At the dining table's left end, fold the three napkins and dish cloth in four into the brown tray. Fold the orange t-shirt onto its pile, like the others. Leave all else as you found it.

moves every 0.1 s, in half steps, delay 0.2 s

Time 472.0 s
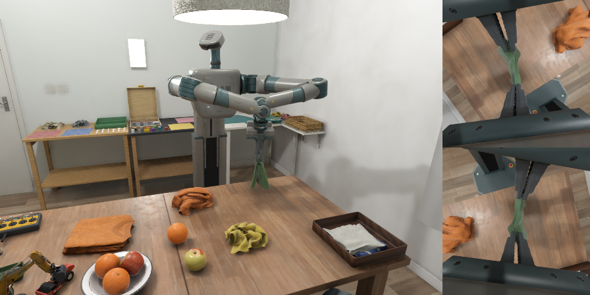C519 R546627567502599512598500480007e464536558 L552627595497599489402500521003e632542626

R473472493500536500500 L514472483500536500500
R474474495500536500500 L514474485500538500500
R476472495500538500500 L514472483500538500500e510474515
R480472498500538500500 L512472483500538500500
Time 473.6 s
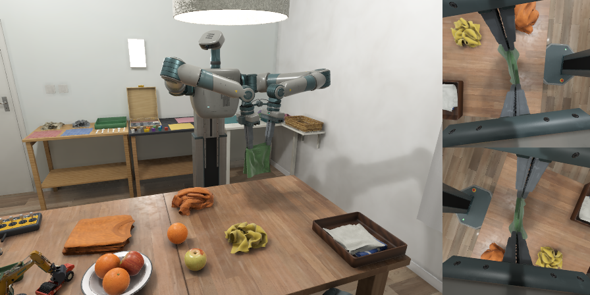C519 R536610567511599505545500411003e447516558 L561610580489599495456499590003e636531633

R493484509500524500500 L506484483500524500500
hold
R498496504
hold
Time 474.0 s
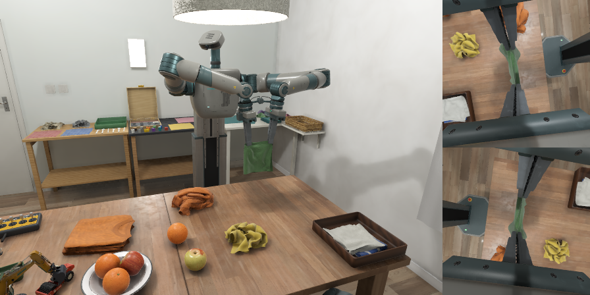C519 R535607569512599503530500404003e446513559 L563607577488599497471499596003e636531632

hold
hold
hold
hold
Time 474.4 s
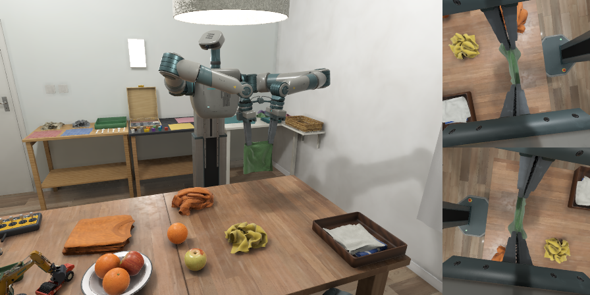C519 R535607569512599504530500404003e446513559 L563607577488599497471500596003e636531632

hold
hold
hold
hold
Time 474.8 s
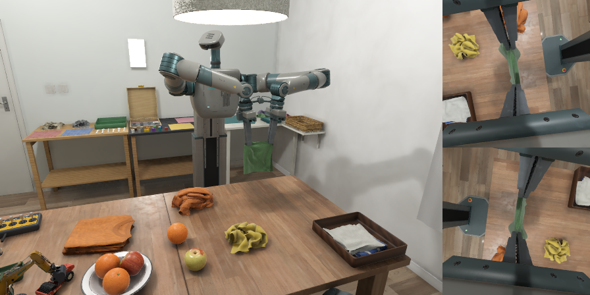C519 R535607569512599504530500405003e446513559 L563607577488599497471500596003e636531632

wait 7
R513492510500506500500e520494504 L515490506500506500500
R530484519500510500500e537486510 L533484510500510500500
R545480525500512500500 L549480514500512500500e522492535
R549478528500514500500 L553480516500512500500
R549478528500514500500 L553478514500512498500
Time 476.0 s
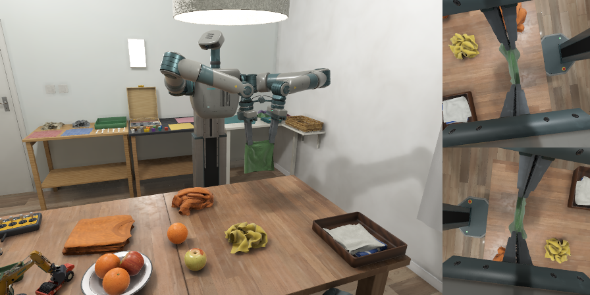C519 R539605571512599503525500403003e451511561 L567606578488599498475499597003e638530636

R545480525500514500500 L549478514500514498500
R545480525500514500500 L549478514500514498500
R545478525500514498500 L549478514500514500500
R547478527500514498500 L549478514500512500500
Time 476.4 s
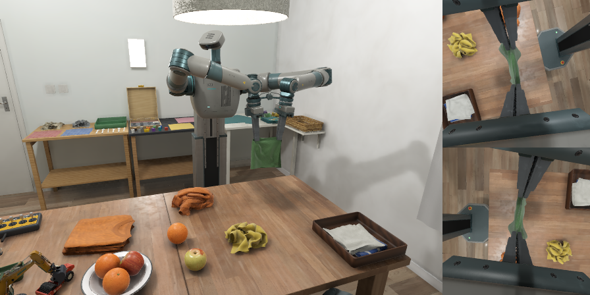C519 R548602575511599502517500401003e460509563 L577602580488599498483500599003e643529643

R545478525500514500500e548488520 L549478514500512500500
R545480525500512500500e550488522 L549478514498514498500
R544480523500512500500 L547480513500512498500
R528486517 L531486510500508498500
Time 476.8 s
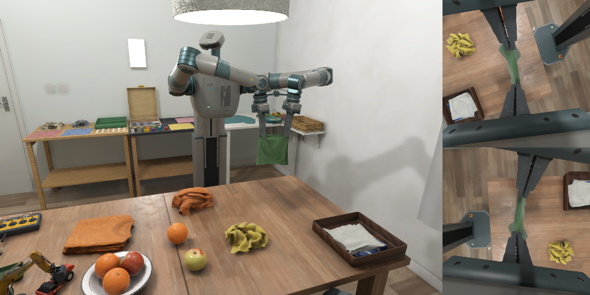C519 R556599579512599502509500400003e468506567 L585599582488599499490500600003e646529650

L515492506
R500496504
hold
hold
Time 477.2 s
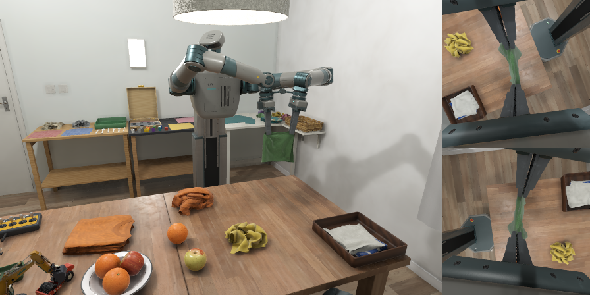C519 R561597581512599501505501400003e472505568 L591597583488599500495500600003e647529652

hold
hold
L498498504
hold
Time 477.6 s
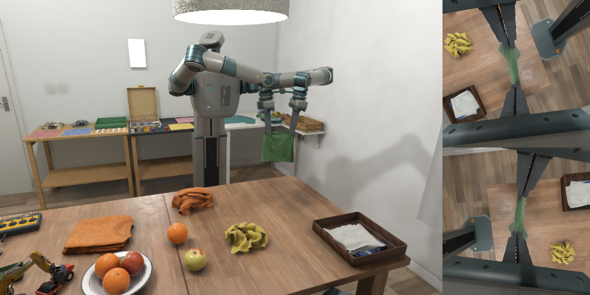C519 R561597581512599501505501400003e472505568 L591597583488599500495500600003e647529652

hold
hold
hold
hold
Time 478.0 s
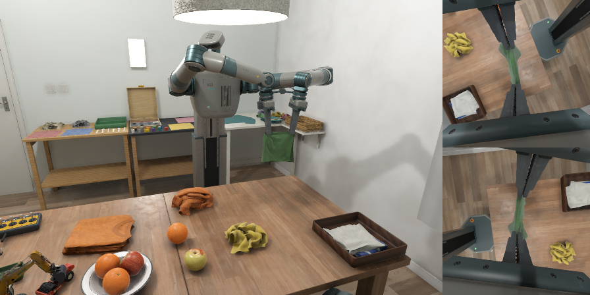C519 R561597581512599501505501400003e472505568 L590597583488599500495500600003e648529652

hold
R498502502 L498502502
R498512502e504518500 L498512502e500512500
R498528502e502534500 L498528502e500528500
R496544502e502550500 L498544502e500544500
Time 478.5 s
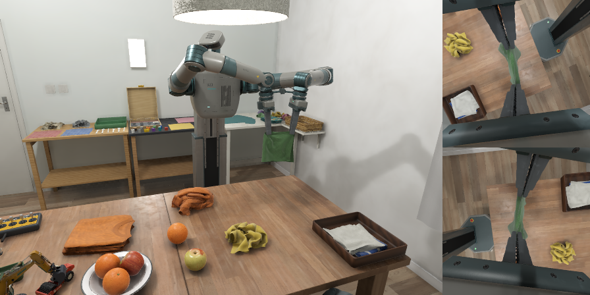C519 R561597581512599501505501400003e472506568 L590597583488599500495500600003e648530653

R496556502e502560498 L498558502e500556498
R496562502e502564496 L498562502e500560498
R498558502e504562496 L498556502e500558498
R498550502e502556498 L498550502e500552498
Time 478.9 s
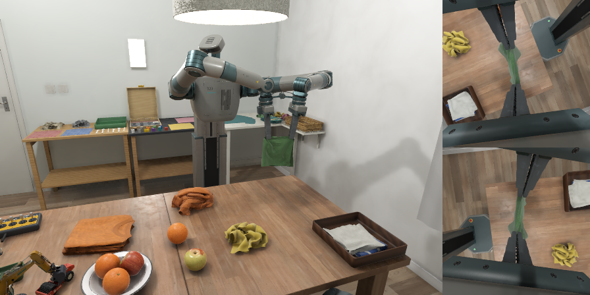C519 R561607581512599501505501400003e472515568 L591608583488599500495500600003e648538653

R498546502e502554500 L498546502e500550498
R496548502e502556500 L498548502e500552498
R496552502e502558498 L498550502e500556498
R496548502e502556498 L498548500e500554498
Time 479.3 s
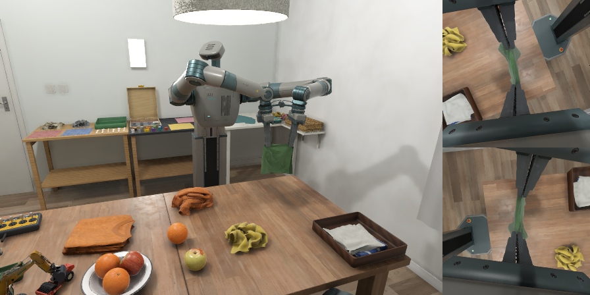C519 R561617581512599501505501400003e473524568 L591617583488599500495500600003e648547653

R498546502e502554498 L498546502e500552498
R498540502e502550500 L498540502e498546498
R498532502e500544502 L498530502e498542500
Re500528502 L498516502
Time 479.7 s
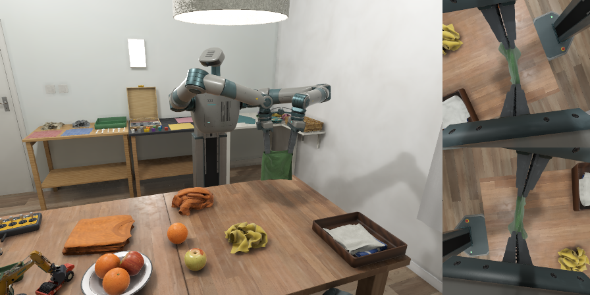C519 R561624581512599501505501400003e473533568 L591625583488599500495500600003e648556653

hold
hold
hold
hold
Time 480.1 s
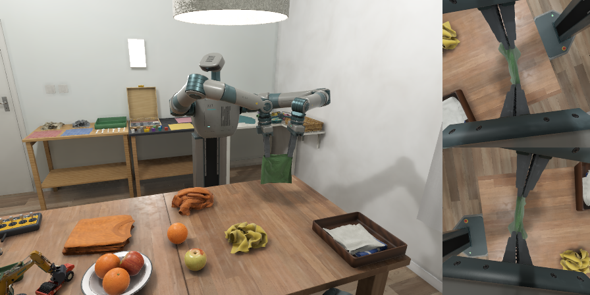C519 R561627581512599501505501400003e472536569 L591628583488599500495500600003e647559653

hold
hold
hold
hold
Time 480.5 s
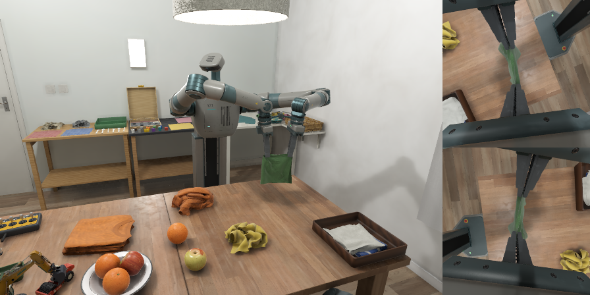C519 R561628581512599501505501400003e472536569 L591628583488599500495500600003e647559653

B504499502
B511498505
B519497509
B526497512
B533496515
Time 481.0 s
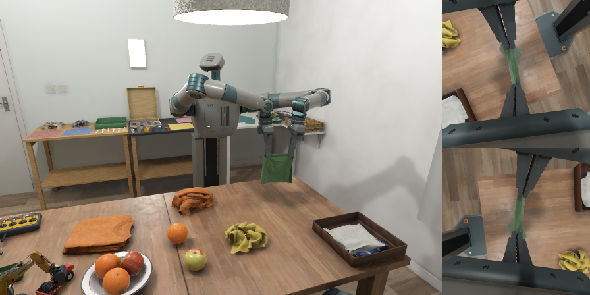C519 R563627579512599501507500400003e475536564 L593627581489599499493500600003e649559650

B539495518
B544494520
B548493522
R496498502 B551493523
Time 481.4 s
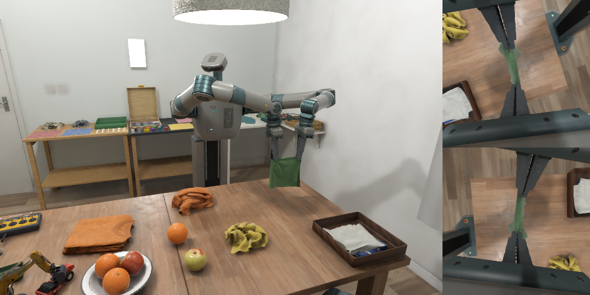C519 R573628566512599502512501401003e485536547 L602628570489599499488500599003e654559643

B553493524
B553494525
B553494525
B551493524
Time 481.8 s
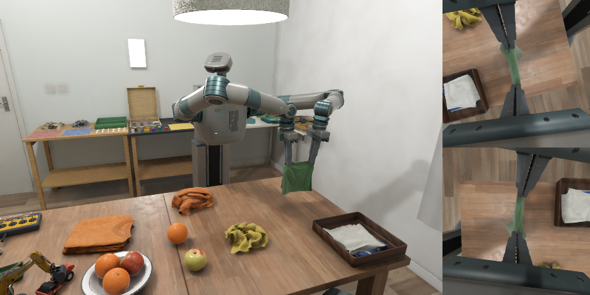C519 R586628549512599503519501402003e500536524 L615628555489599498481500598003e661559632

B548493522
B544494520
B540495518
B534496516
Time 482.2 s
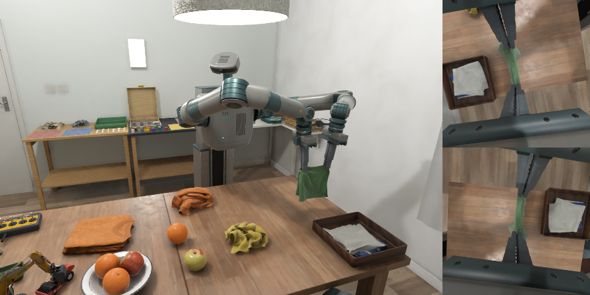C519 R601628534511599504527501404003e515536504 L629628542489599497473500596003e669559623

B527496513
B520497509
B512498506
hold
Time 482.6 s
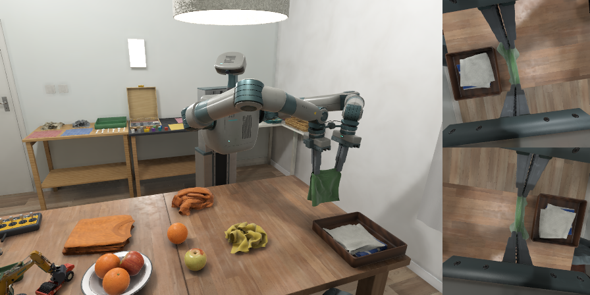C519 R608628527511599504530501405003e525535493 L636628536489599497470500595003e674559618

hold
hold
hold
hold
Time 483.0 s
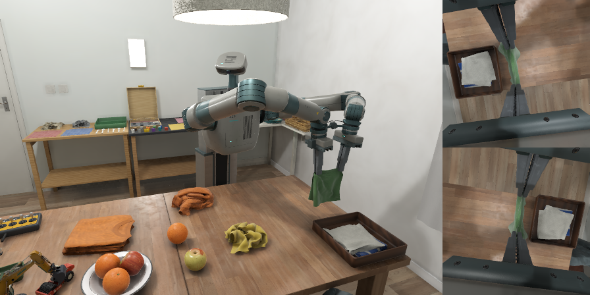C519 R609627527511599504530500405003e526535492 L637628536489599497470500595003e674559618

hold
hold
hold
hold
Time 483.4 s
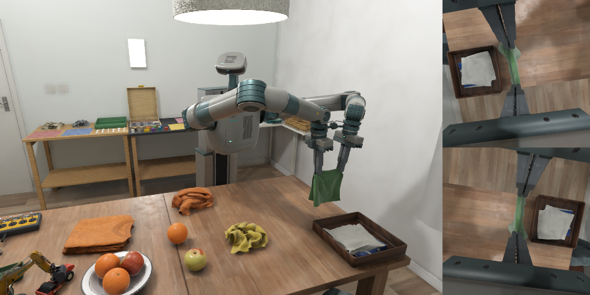C519 R609628527511599504530501405003e526536492 L637628536489599497470500595003e674559617

hold
hold
R497514492 L497512490
R496528481500502500500 L496528479500502500500
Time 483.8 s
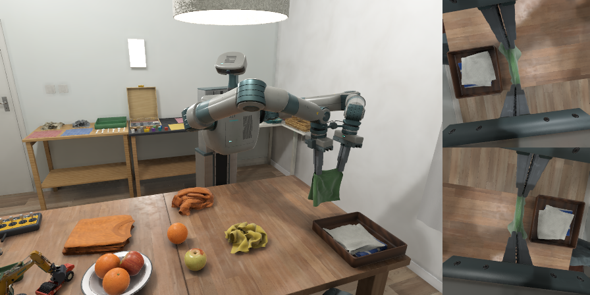C519 R609628527511599504530501405003e526536492 L637628536489599497470500595003e674559618

R495538473 L497536472
R497538473 L499536470
R498534478500502500500 L501532474498502500500
R502528480 L502528480
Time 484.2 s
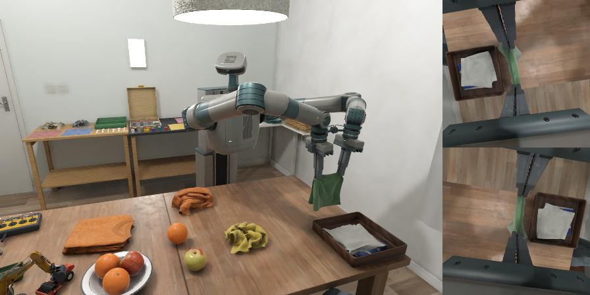C519 R609634522511599504529501404003e526540490 L637634531489599497471499596003e674562613

R502526482 L502526484
R502524484 L502522484
R502522484e502516496 L504522482
R502518482 L504520482
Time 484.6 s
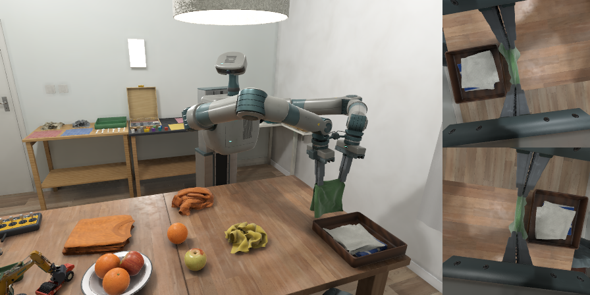C519 R609639520511599504529501404003e526544488 L637639528488599497471500596003e673565610

R504516482 L504518482
R504516480 L504514480
R505514474 L505512474
R506512468 L507510471
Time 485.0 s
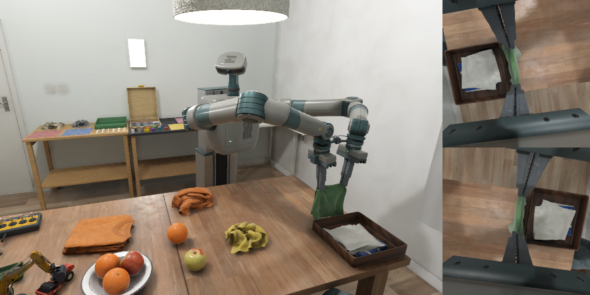C519 R611642516511599504529501404003e527546488 L639642525488599497471500596003e673566607

R508510463 L508508463e490500465
R511508459 L511508459
R511506455 L511506455
R511506453 L513508453
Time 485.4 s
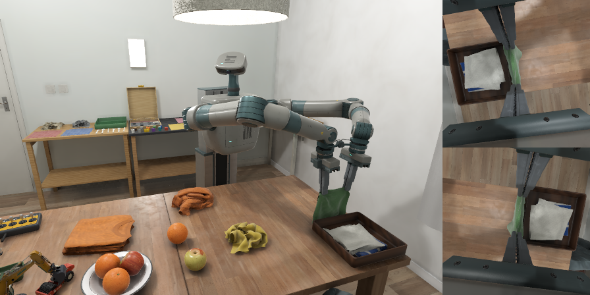C519 R612645510511599504529501404003e527550487 L640644518488599497471500596003e671567602

R511508453e504518498 L513508453
R511510453e506522499 L513508455
R511512455 L511510457
R511514459 L511514457
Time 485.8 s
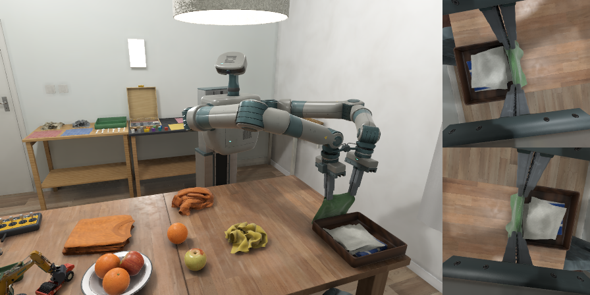C519 R615646502511599504529501404003e527553486 L643646510488599497471500596003e669568595

R511516459 L511516459
R511518459 L511518459
R511518459 L511518459
R508520461 L510520461
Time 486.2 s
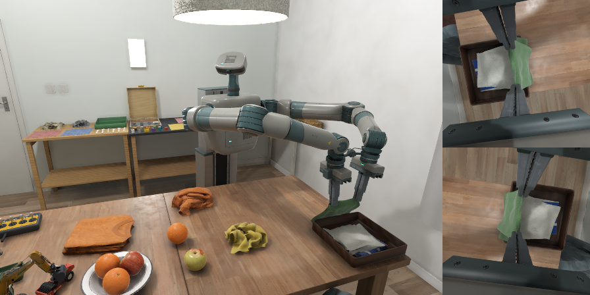C519 R617649494511599504529501404003e528558485 L645649502488599497471500596003e666571588

R508520461 L510520461
R508520463 L510520463
R508520465e513528508 L508520465
R508520465e517526510 L508518467
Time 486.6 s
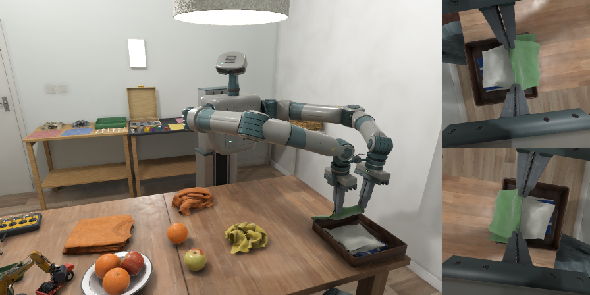C519 R619653487511599504529501404003e529563485 L647653495488599497471500596003e663574582

R508520467 L508518467e476512461
R508520467 L510518467
R508518469 L510518467
R507518471 L508518469
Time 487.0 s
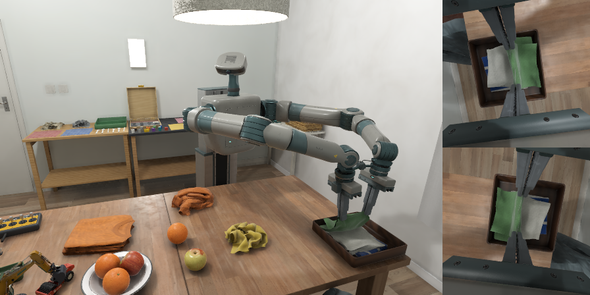C519 R621657481511599504529501404003e531567487 L649657489488599497471500596003e659576576

R507518473 L507518473
R505518472 L507518475
R505520474498500500500 L505520474
R503522476496500500500 L505522474498500498500
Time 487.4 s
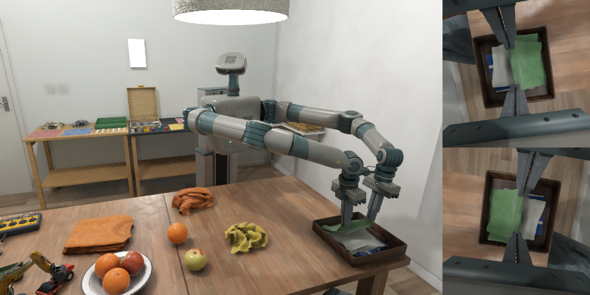C519 R623661475511599504529501404003e534572488 L651661484488599497471500596003e655579571

R505522476496500498500 L505522476496500498500
R505522476496500498500 L504522478
R502522478 L506520481496500498500
R502522480496500500500 L504522480496500498500
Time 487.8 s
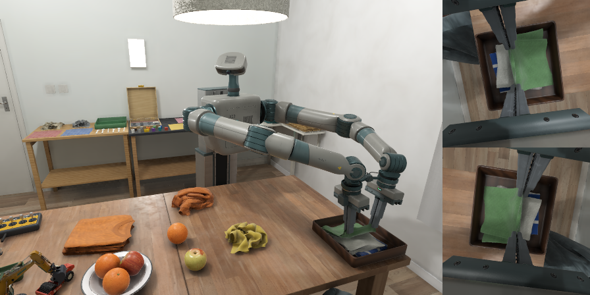C519 R624665471512599503529499404003e536576490 L652665479489599495471501596003e652582567

R502522482 L504522482
R502522484496500500500 L504520482
R502518484496500498500 L502518484496500500500
R502516486496500498500 L502516486
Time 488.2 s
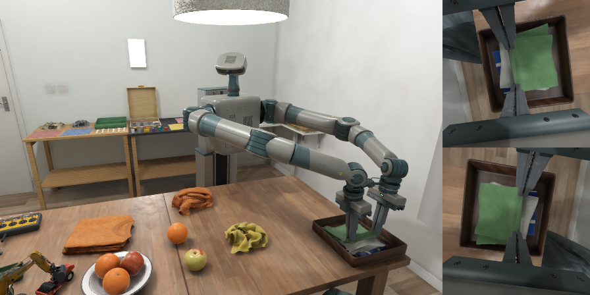C519 R626670467512599501529498404003e538581492 L654670475489599494471503596003e649585563

R500516486496500498500 L501516488496500498500
R501516490496500500500 L501514488
R499510492
hold
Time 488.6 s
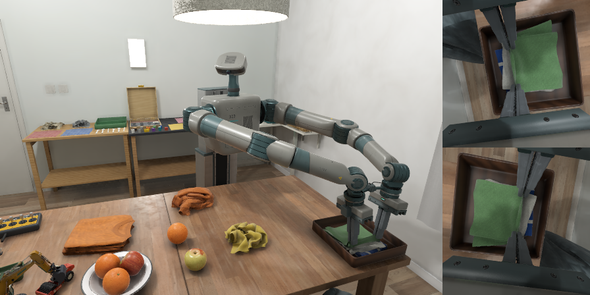C519 R626673464513599499529495404003e539584493 L654673473490599492471505596003e647588561

hold
L498498502
hold
hold
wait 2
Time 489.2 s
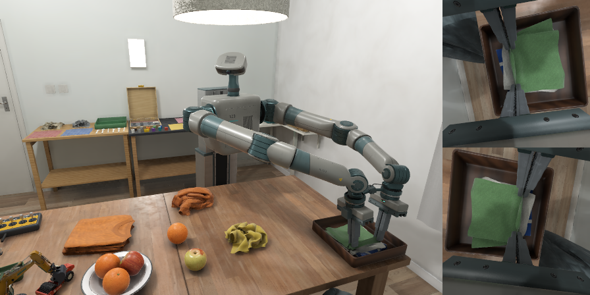C519 R626674464513599499529495404003e540585494 L654673472490599492471505596003e646588561

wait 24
R496496502498500498510 L498498504498500500510
R496496504498500498523 L498498504496500500523
R494496501498500498500
R496496502496500498500 L496498502496500500500
R496498496494500497500e502496502 L498500496494500497500
R499500490492500497500 L499502490492498497500
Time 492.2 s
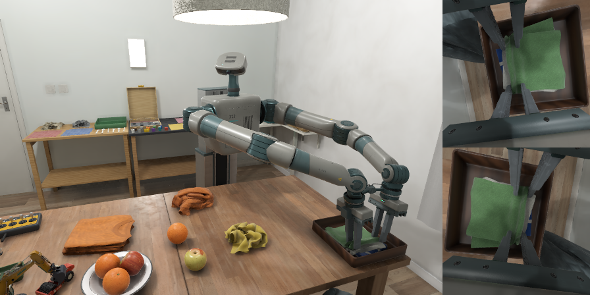C519 R626674464514599497529494405026e538584492 L654674473490599490471507596026e648588562

R502502482490500497500 L502502482490500497500
R504502478488500497497 L504502478488500497497
R505500474490500497509 L507500475490500497509
R505498474492500497500 L505498474492500497500
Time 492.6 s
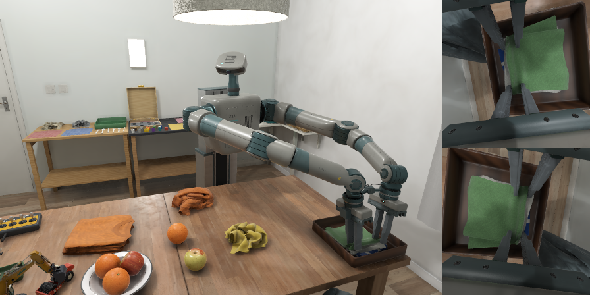C519 R627674462515599493529489405026e538582492 L655674470491599486471511595025e648589563

R504494478494500497500 L505494476494500497500
R502492482494500497507 L504490482494500497508
R499482492496500496500 L501482492496500500500e491494489
R496472500500500496509 L500472502498500504509e497488492
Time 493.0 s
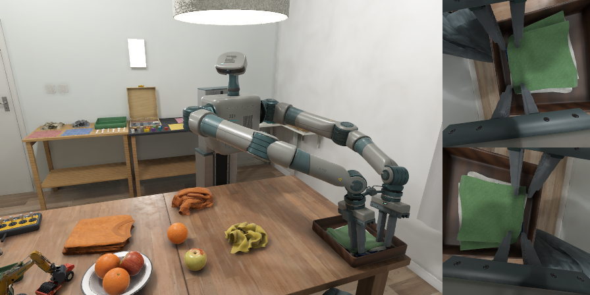C519 R628674457517598488529484406032e540583493 L656674465493598481471516594033e646590561

R491458507504500496500 L499458510501500506500
R487448511504500496509 L496448514501500506508
R484444514505498494500 L496442518501502506500
R484440518507498495517 L498442522501502506518
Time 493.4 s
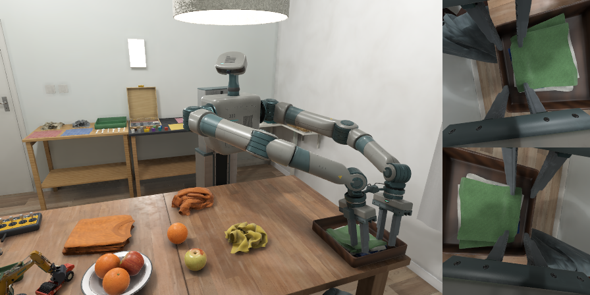C519 R628669457518598489528484405050e536579490 L657670466491598480471516594050e648586562

R481446522509500495500e474466479 L499446528505500507500
R479450526510500497518e476466483 L496450532507500509517
R476454534512500497500 L496452540509500509500e509480507
R471454539514498500517 L497454548509500509518e515474514
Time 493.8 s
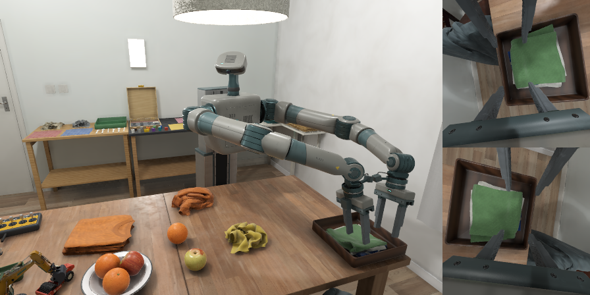C519 R626660460521597493528487405081e530571485 L657660469487597482471513595081e651581566

R469452547514498498500 L496452556509502509500e521474527
R464456552514500498518 L495454562509502509517
R459458556512500497500 L494458570511502509500
R461458556512500499500 L495458566509500507500
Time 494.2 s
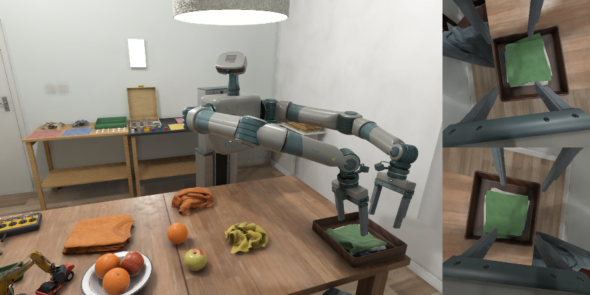C519 R620651468523597501529494404120e523564481 L657652479481597488471506595120e656577572

R469470541 L494472550507500507500
L495484526
hold
hold
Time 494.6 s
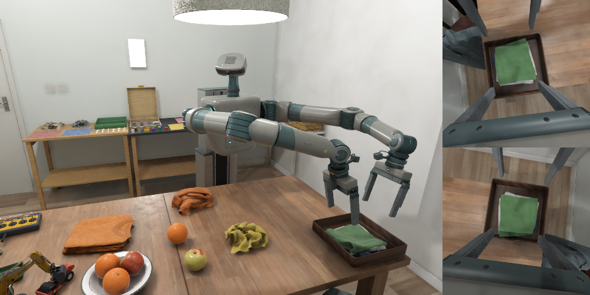C519 R616646476524597506529499404120e517560478 L657646488477597492471501596120e661574578

hold
R498496502
hold
hold
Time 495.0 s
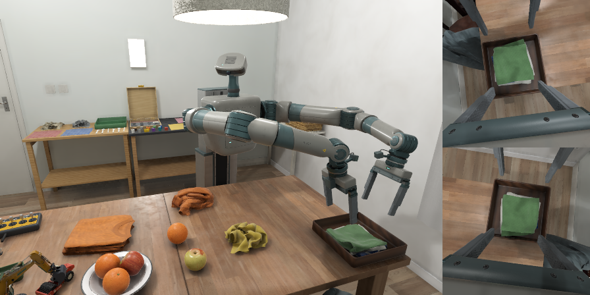C519 R616646476523597507529500404120e517560478 L657646488476597493471500596120e660574578

R498496502 L496496502
hold
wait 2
B500500499
B499500490
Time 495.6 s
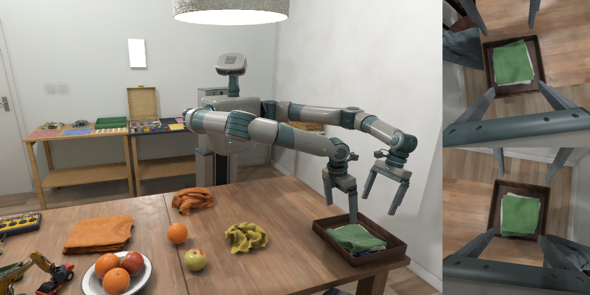C519 R616646476523597506529500404120e517560478 L656646488476597493471500596120e661574578

B497500473
B496500456
L492496501500500498500 B496500445
B495500441
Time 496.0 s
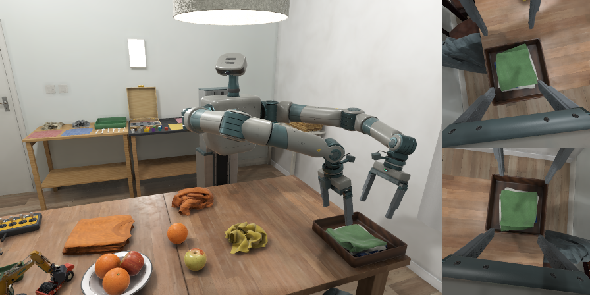C519 R604646469523597505521499402120e505560479 L646646478476597494478500598120e657574567

B495501445
B496501457
B498500474
R502498502500500500500
